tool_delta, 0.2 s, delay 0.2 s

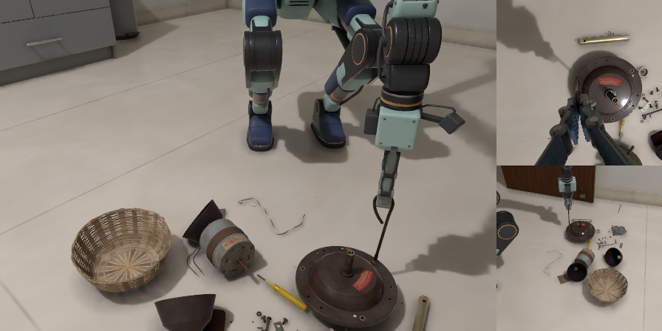R 252 423 577, 4 100 -2, -33 -1 -94, 4. Camera 636, 0 53 85, 100 0 0

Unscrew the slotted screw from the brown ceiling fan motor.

R501506503504500417496
